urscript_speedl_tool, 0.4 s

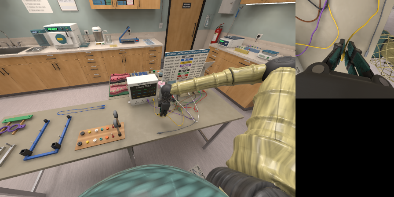R 122 620 510, -3 100 0, 4 0 -100, 11. Base. Head -16 42. Camera 1515, 0 67 74, 100 0 0

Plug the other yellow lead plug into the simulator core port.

speedl(in_tool([0.239, -0.112, -0.019, 0.01, 0.00, 0.64]), a=5)
rq_move(254)
set_base([0.000, 0.000, 0.000])
set_head([0.00, 0.00])
